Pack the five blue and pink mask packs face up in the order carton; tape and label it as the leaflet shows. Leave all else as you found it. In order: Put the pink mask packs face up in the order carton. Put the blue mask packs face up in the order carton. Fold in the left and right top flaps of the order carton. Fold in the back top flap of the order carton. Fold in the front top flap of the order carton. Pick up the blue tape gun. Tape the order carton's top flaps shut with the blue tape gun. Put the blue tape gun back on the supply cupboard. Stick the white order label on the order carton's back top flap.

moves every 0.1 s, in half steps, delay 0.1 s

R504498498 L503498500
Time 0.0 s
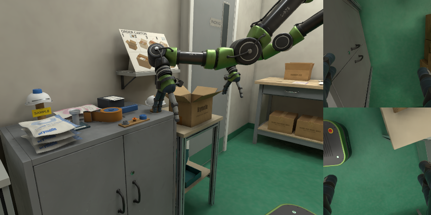C515 R621567588500600500449500586126t500425646i512574647m488574647e676484551 L502558440500600500551500414126t500575645i512426647m488426647e580499451

E509492
E531473
E553454
E561447
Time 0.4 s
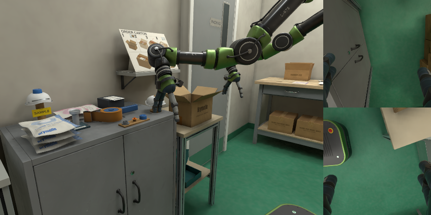C515 R621567588500600500449500586126t500425646i512574647m488574647e676484551 L502559440500600500551500414126t500575645i512426647m488426647e580499451

E548458
hold
hold
hold
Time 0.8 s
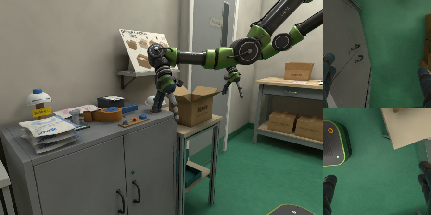C515 R621567588500600500449500586126t500425646i512574647m488574647e676484551 L502559440500600500551500414126t500575645i512426647m488426647e580499451

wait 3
E499501
E485507
E458520
E427534
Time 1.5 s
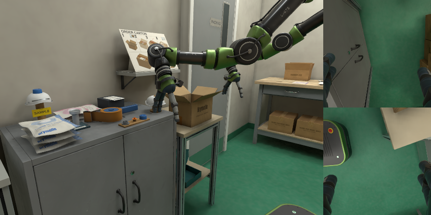C515 R621567588500600500449500586126t500425646i512574647m488574647e676484551 L502559440500600500551500414126t500575645i512426647m488426647e580499451

E405545
E402546
E421537
hold
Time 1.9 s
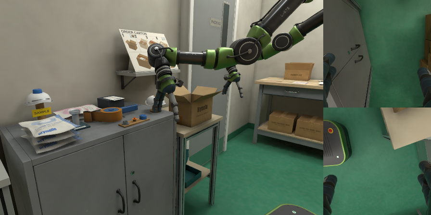C515 R621567588500600500449500586126t500425646i512574647m488574647e676484551 L502559440500600500551500414126t500575645i512426647m488426647e580499451

hold
hold
hold
hold
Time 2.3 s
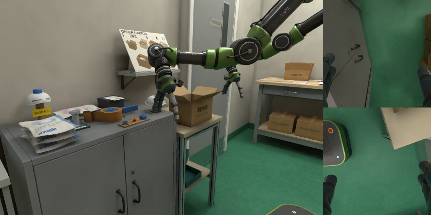C515 R621567588500600500449500586126t500425646i512574647m488574647e676484551 L502559440500600500551500414126t500575645i512426647m488426647e580499451

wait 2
Lt500501500i500499500m500499500
Lt500507497i500493497m500493497
Lt500517490i500483491m500483491
Lt500523484i500476485m500476485
Lt500521485i500478485m500478485
hold
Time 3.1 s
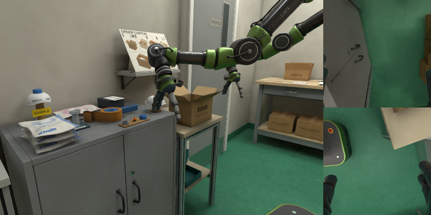C515 R621567588500600500449500586126t500425646i512574647m488574647e676484551 L502559440500600500551500414126t500590637i512411639m488411639e580499451

Lt500506495
hold
hold
Rt500499499i500501499m500501499
Rt500493496i500508496m500508496
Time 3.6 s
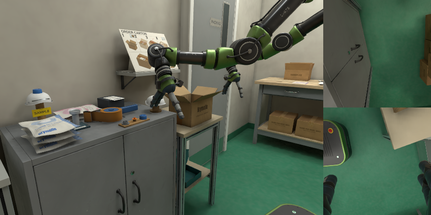C515 R621567588500600500449500586126t500425646i512574647m488574647e676484551 L502559440500600500551500414126t500603627i512398629m488398629e580499451

Rt500483490i500518490m500518490
Rt500476485i500524485m500524485
Rt500479485i500522485m500522485
hold
